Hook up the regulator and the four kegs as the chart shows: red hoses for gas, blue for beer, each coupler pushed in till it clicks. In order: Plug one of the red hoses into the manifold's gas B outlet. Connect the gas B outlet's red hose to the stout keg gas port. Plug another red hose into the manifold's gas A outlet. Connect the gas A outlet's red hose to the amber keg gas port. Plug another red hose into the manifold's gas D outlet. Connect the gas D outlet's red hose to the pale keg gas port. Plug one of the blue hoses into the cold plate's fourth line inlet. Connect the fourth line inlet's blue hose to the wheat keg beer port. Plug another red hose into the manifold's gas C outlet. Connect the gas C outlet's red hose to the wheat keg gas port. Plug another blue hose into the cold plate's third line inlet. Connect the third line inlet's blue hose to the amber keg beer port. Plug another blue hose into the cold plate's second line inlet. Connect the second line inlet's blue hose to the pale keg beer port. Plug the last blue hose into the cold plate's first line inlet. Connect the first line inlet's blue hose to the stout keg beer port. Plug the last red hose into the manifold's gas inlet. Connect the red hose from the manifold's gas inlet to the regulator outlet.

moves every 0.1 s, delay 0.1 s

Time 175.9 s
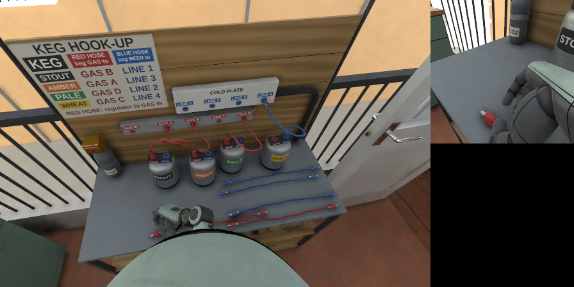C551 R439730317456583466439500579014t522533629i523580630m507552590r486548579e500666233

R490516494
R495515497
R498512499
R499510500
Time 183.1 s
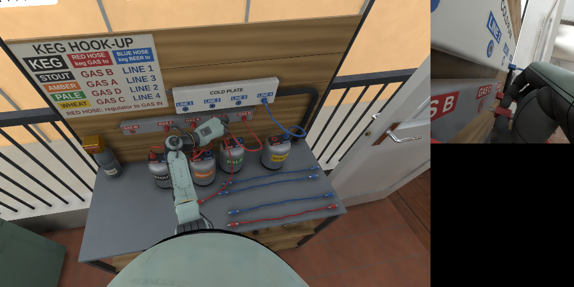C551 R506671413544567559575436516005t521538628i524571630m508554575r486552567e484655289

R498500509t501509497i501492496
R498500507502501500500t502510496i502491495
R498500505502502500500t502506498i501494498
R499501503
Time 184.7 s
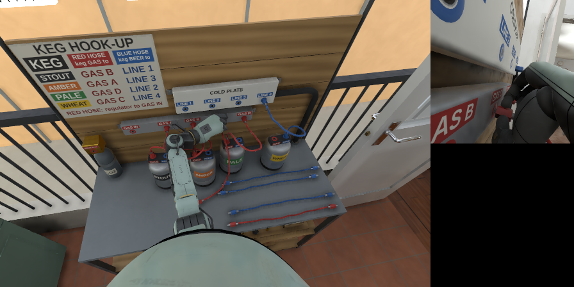C551 R504671419543564563576436513004t520539628i524571630m508554576r486552568e483653293

R496501510501502500500
R497502508
R497502504
R498501502499499500500
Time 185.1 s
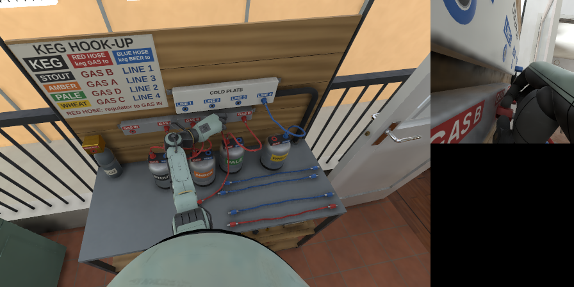C551 R504671421544563563576436511004t519540628i524571630m508554575r486552568e482651296

R499501500
R500501498499499499500
R500500497499499499500
hold
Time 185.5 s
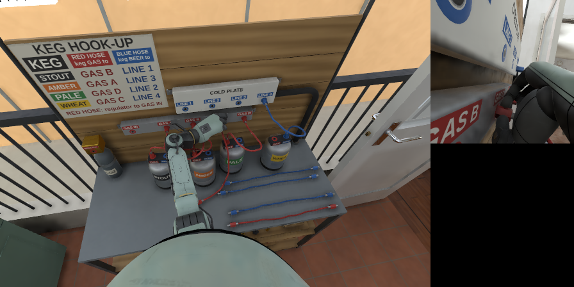C551 R504671419543564564575436513004t520540629i524571630m508554575r486552568e483652293

hold
R500500498t503516492i503486493
Rt501506498i501495498
Rt500499500i499500500
Ri499500500
Rt500499499i500501499
hold
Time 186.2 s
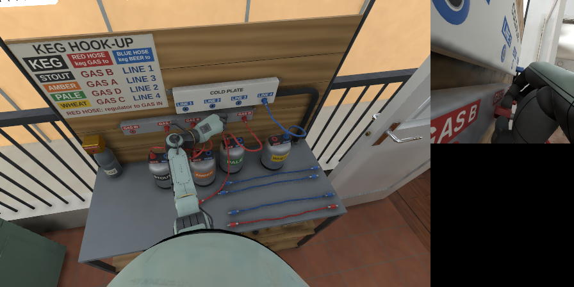C551 R505671419543564563575436514007t520537629i524572631m508554575r486552568e483653293

R500501499t500497499i500503499
Rt501494500i499507500m500499504r500499503
Ri498508500m500498508r500499506
Rt501498500i499504500m500499510r500499506
Ri500501500m500499509r500499506
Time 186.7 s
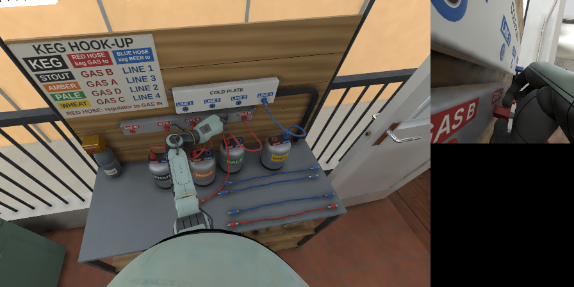C551 R505671419543564563575436514015t521532629i523579630m508553579r487551570e484653293

Rt501501500m500500506r500498505
Rr500498505
Rm500500502
R499498500
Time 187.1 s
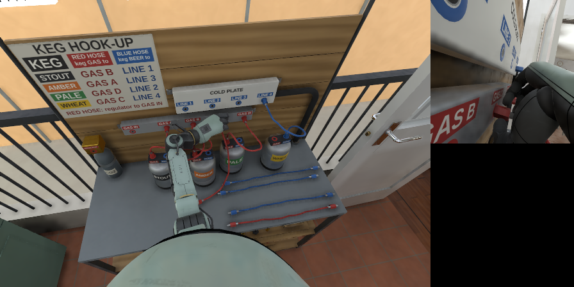C551 R505671419543564563575436514015t522533629i523580630m508552588r487549578e484653293

R494491496r500500501
R490482493
R489472491
R490464490
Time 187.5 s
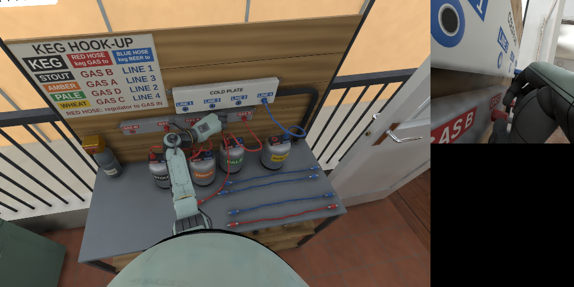C551 R502667417543564563575436514014t522533629i523580630m508552589r487548580e483653291

R494460488500500500500
R498459486501499500500
R500467476504496500500
R502477465506493501500
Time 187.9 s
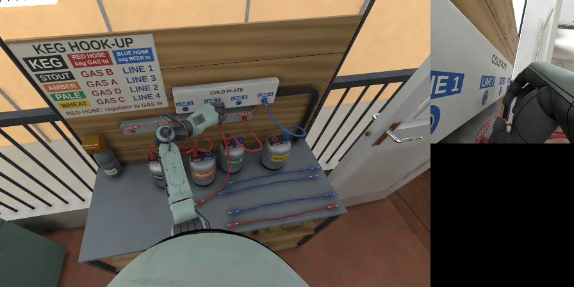C551 R499649412542564564575436514014t522533629i523580630m508552589r487548580e482655289

R503488458507491501500
R504495454508490501500
R505499453508490501500
R505500454508490501500
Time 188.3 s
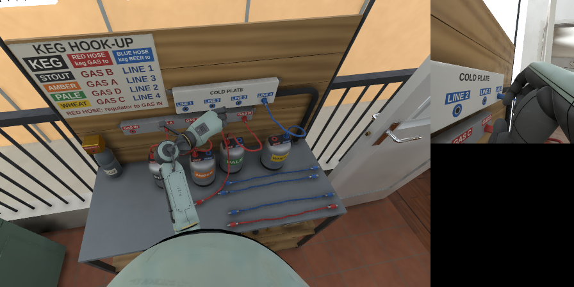C551 R500642395532558575575436518014t522533629i523580630m508552589r487548580e489663269

R505501453506490501500
R505503452502491502500
R507508457496493502500
R508512465488496502500
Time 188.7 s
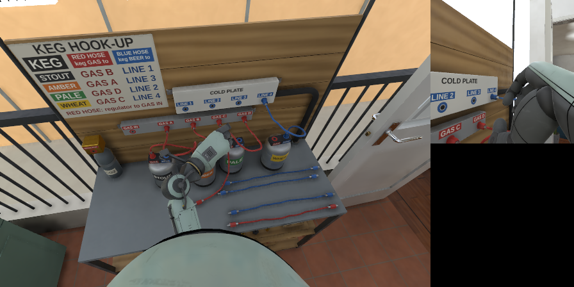C551 R501642374518553583573436524014t522533629i523580630m508552589r487548580e499667242

R507515474483498501500
R505516482481500501500
R505515485481500501500
R505514486481500501500
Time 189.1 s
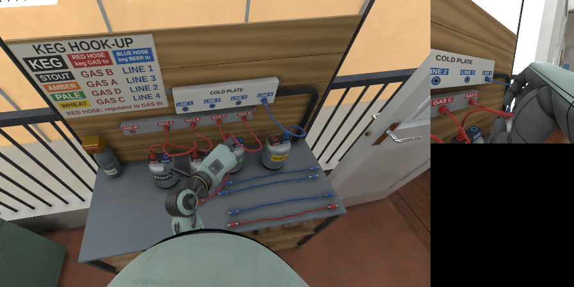C551 R504649360514570570573445541014t522533629i523580630m508552589r487548580e502666233

R506514486481499501500
R506514486481497502500
R506515487481496503500
R506515488482495503500
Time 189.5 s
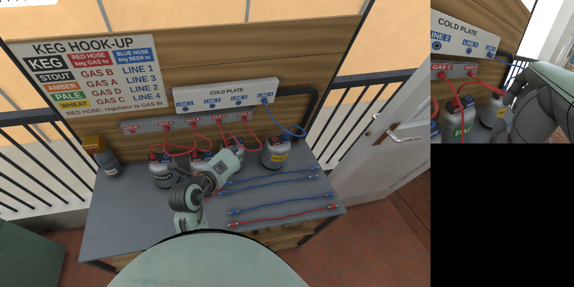C551 R507656353511587547573461556014t522533629i523580630m508552589r487548580e500666236

R506515489483493504500
R506515490484492505500
R506515490485492505500
R505515491485491505500
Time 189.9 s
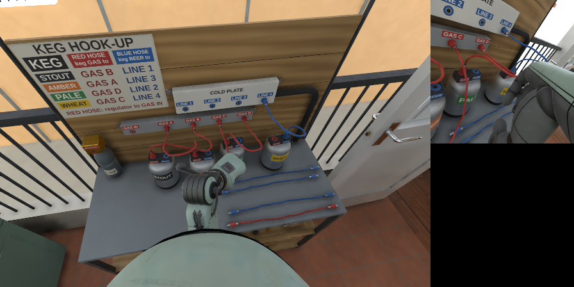C551 R509664347501597524568482571014t522533629i523580630m508552589r487548580e499667241

R505515492486489506500
R506515493487488507500
R505516493489488507500
R505516494491487508500
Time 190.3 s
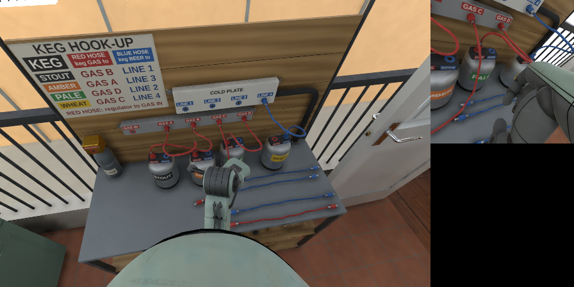C551 R511671342490599502555504583014t522533629i523580630m508552589r487548580e499667246

R505517495492486508500
R505516497494485508500
R504516498496485509500
R504516498497485509500
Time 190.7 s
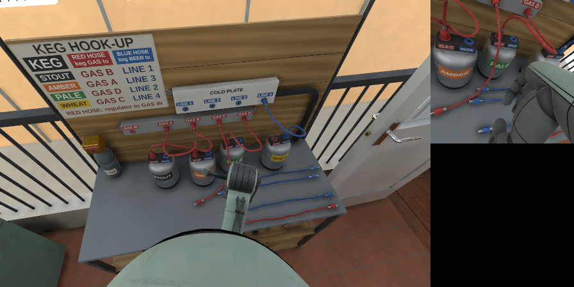C551 R512678339479597486534520592014t522533629i523580630m508552589r487548580e500666250

R504516499499485509500
R504517501500485510500
R503518502502485510500
R503518502503485509500
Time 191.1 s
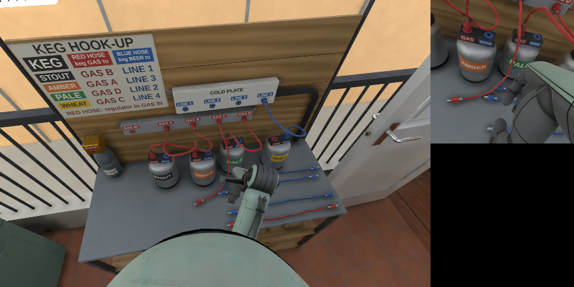C551 R514685339470593478508526596014t522533629i523580630m508552589r487548580e502666253

R503519502504485509500
R503520504506485509500
R504521505507486508500
R504521505508487508500
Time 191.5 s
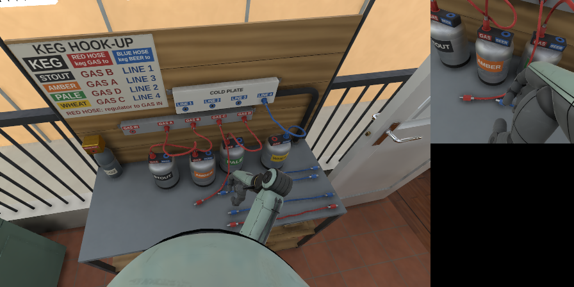C551 R515694340462589475481519596014t522533629i523580630m508552589r487548580e505666255

R503519505508488508500
R502517505507490507500
R502513504506493504500
R501508503504496502500
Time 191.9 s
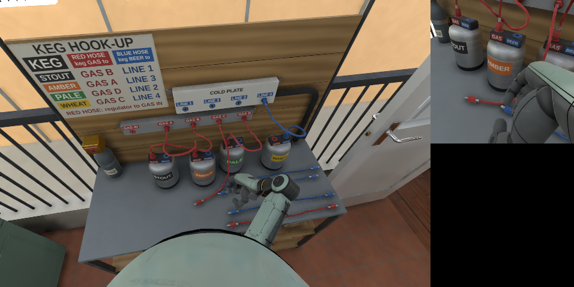C551 R516703342456587477462505592014t522533629i523580630m508552589r487548580e508665258

R500504501502498501500
R500502500501499501500
hold
hold
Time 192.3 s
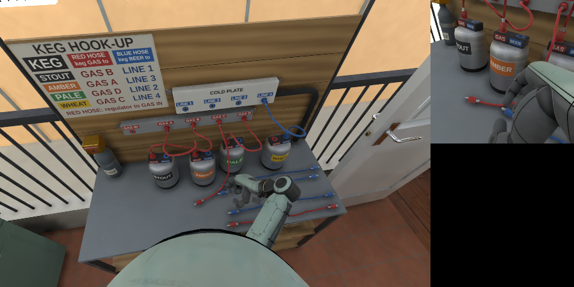C551 R516705343455587479457500590014t522533629i523580630m508552589r487548580e510665260

R499501500
R492506501
R484512503501500500500
R479516505
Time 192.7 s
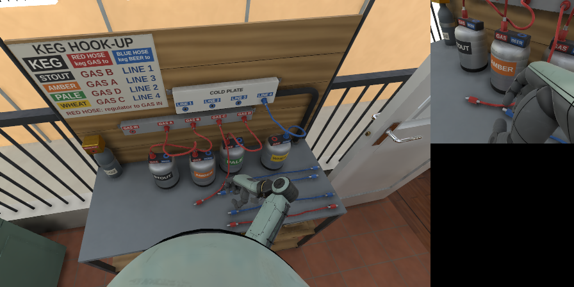C551 R513707343455587479457500590014t522533629i523580630m508552589r487548580e509665259

R477517505502499500500
R477517505
R477518505502500501500
R477518505502500501500
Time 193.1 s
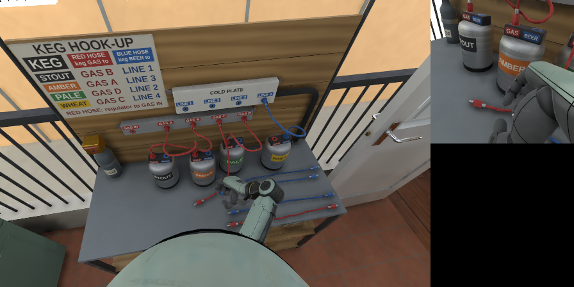C551 R503715346455587480456498590014t522533629i523580630m508552589r487548580e506666257

R477518505502500501500
R477518506502500500500
R477518505502500500500
R477518505503500501500
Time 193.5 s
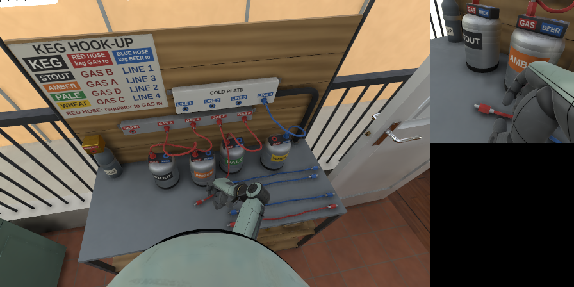C551 R493723348454587482456495589014t522533629i523580630m508552589r487548580e503666256

R478518505
R478517505502500500500
R479517505502500500500
R485517503
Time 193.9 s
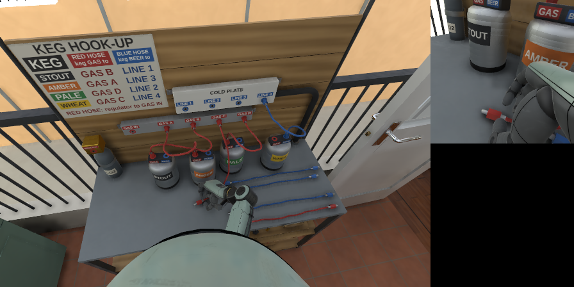C551 R483731351454587484455493589014t522533629i523580630m508552589r487548580e502666255

R492516502
R496514501
R499512500
R500507500501500500500
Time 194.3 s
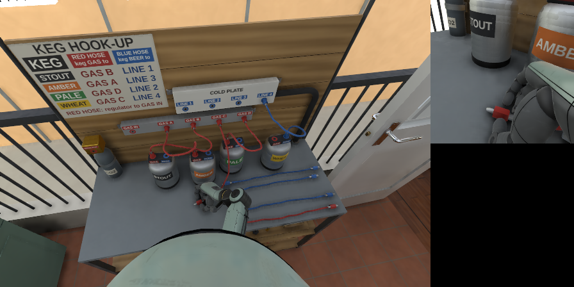C551 R479738351453587484455492589014t522533629i523580630m508552589r487548580e502666257

hold
Rt498500501
hold
Rt498501501i500499501
Rt498504501i500496501
R500504500
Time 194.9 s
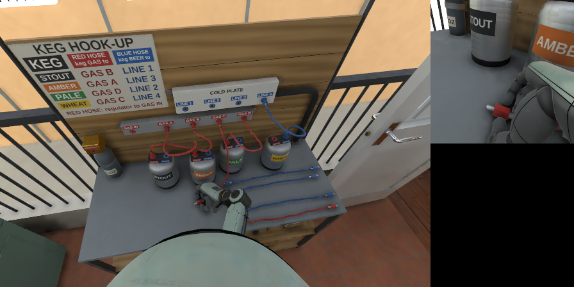C551 R479738352454587485455492589014t524533628i523580630m508552589r487548580e502666257

Ri501495500
R499505500t498502501i501494500
Ri501494500
R499506500t498498501i500499500
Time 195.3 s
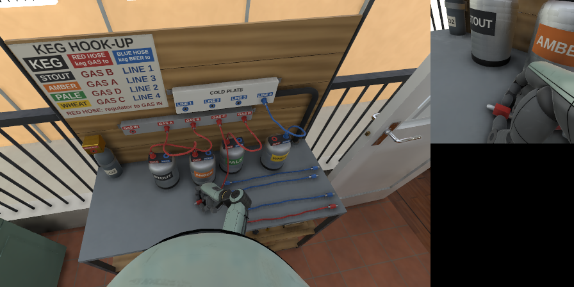C551 R480738352454587485455492589008t524536628i524575631m508552589r487548580e502666258

Rt499503499i501495497m500500499r500500499
R499505500t499508498i502490495m500500496r500500496
Rt499512496i502487493
R499501500i502488494m500500496r500500496
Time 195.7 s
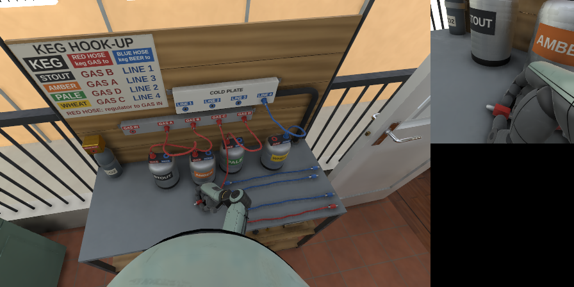C551 R480739352454587485455492589006t525537627i524572630m508552588r487548578e502666258

R500489500501500500500m500500496r500500497
R504475501502500499500t499511496m500500496r500500497
R514468501507499496500t500508498i501492497m500500496r500500497
R524467500512499493500t501509497i502491496m500500496r500501497
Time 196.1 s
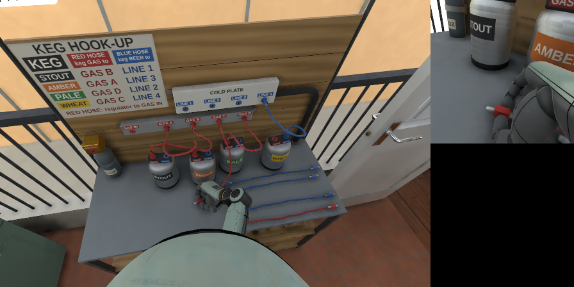C551 R480733351455588486455491589005t522538628i525571630m508552583r487549574e501666255

R530471501514499492500t501510496i501490495m500500496r500501497
R532474502515498491500t502512495i502488494m500500497r500501497
R532476502515498490500m500501497r500501497
R532477501515498489500r500501498
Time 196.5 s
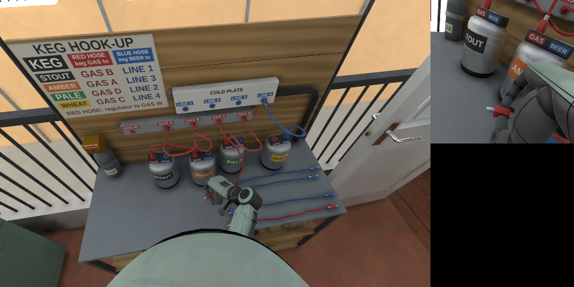C551 R493720353466594505452478585005t522537628i524571630m508552578r487550570e500667248

R532477501515498489500m500502499r500502498
R532476502515498490500
R533477502515498490500
R533478502515498489500
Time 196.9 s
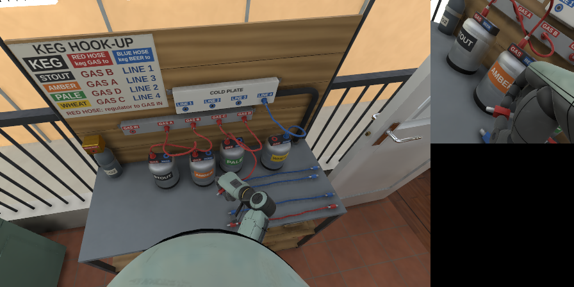C551 R508710355480594526445467577006t522537629i524570630m508554576r487552567e499667244

R532478502515498489500
R532478503515498489500
R532478503514497488500
R531478504513497487500
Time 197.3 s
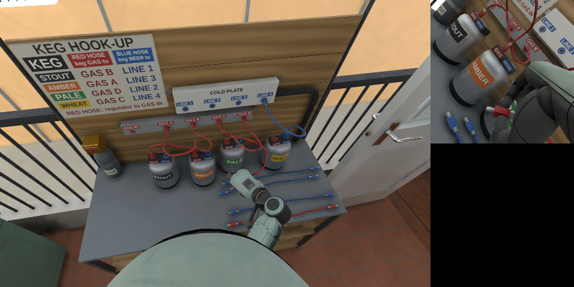C551 R523699357494588548437460566006t522537629i524570630m508554576r487552567e498667244

R531479505512497486500
R531480505511496486500
R530480505511496486500t501509496i502493496m500500499
R530481506511496486500t500507497i501494497
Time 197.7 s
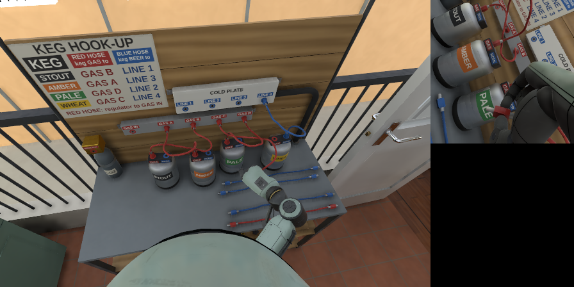C551 R538689359508576564425462554006t522537629i524570630m508554576r487552567e501667247

R531481506510496485500t501506497i501495498
R530481507510496485500t500505498i500495498
R529481510510496485500
R530482515510496485500
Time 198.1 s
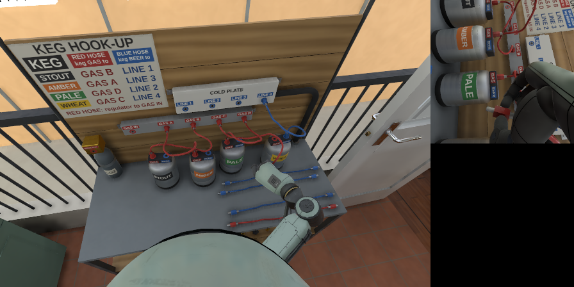C551 R552680363519561577414472543006t522537629i524571630m508554575r487552567e507666252

R527485523509495486500
R524487532508495487500
R517491538506496490500t501506497
R510496542504496493500t501507497i501493497
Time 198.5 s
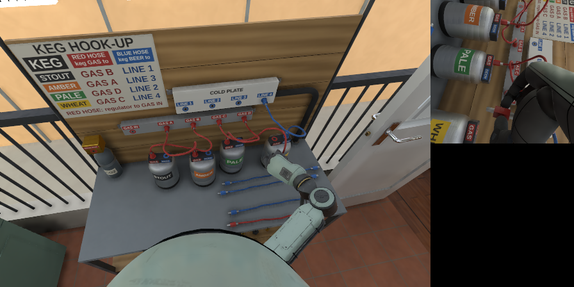C551 R564672373524545586407486533006t522537629i524571630m508554575r487552567e517663261

R505499543502497495500t501509496i501492496
R503499542501497496500t501510496i502491496
R503500540501498497500t501511495i502490495
R503500537501499498500t502512494i502489494
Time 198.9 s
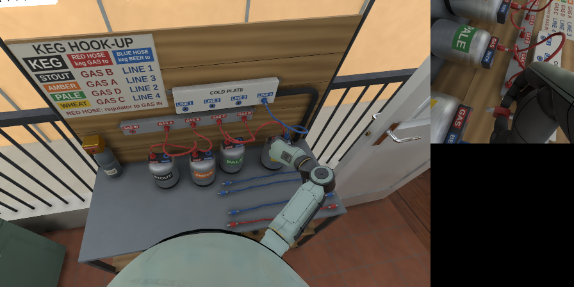C551 R568670393522539590404493527006t522537629i524571630m508554575r487552567e527658273

R502500532
R501500529t502514494i502488494
R501500524
R500500518
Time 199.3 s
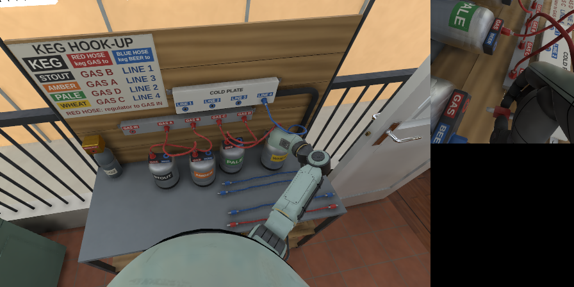C551 R569670408522537590404494526006t522537628i524570630m508554575r487552567e532652284

R500501509
Rt502511495i502489495
R500500500t501507497i501493497
Rt501506498i501494498
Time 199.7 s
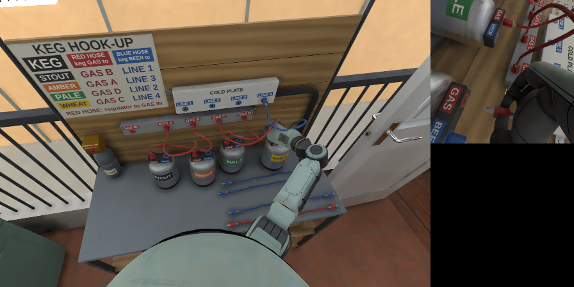C551 R569671413522537590404494526006t522537628i524570630m508554575r487552567e534649288

R500501500499500500500
R500510500497500501500
R500518500495500503500
R500520500495500504500
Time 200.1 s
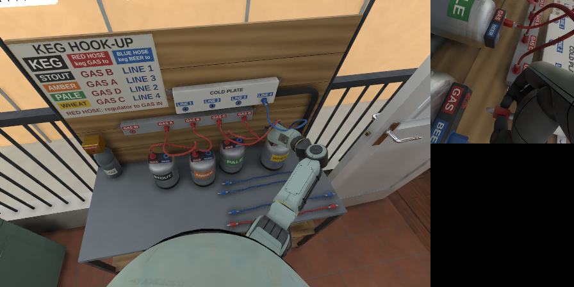C551 R569672413522539589404494526006t522537629i524571631m508554575r487552567e534649288

R500517500496500502500t501508497i501493497
R500512500t501507497
R500507500
R500506500500500501500
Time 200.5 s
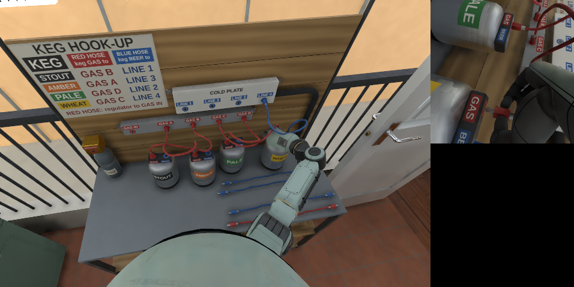C551 R569680413520545587404493526006t522537629i524570631m508554575r487552567e535648290

R500505500
hold
Rt501508497i501492497
Rt502510496i502491496
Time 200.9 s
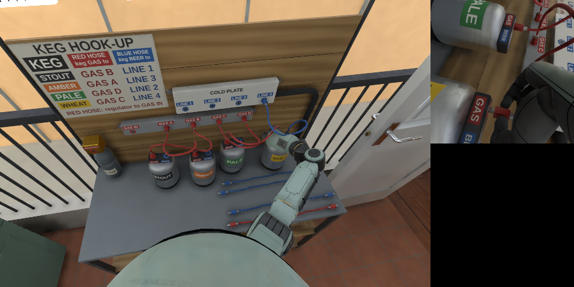C551 R569682413520545587404492526006t521537629i524570631m508554575r487552567e535648290

Rt502511496i502490496
Rt502514494i502487494m500500501r500500501
R500505500501500500500t503520490i503481489
R501507500502500500500t503522489i504480488
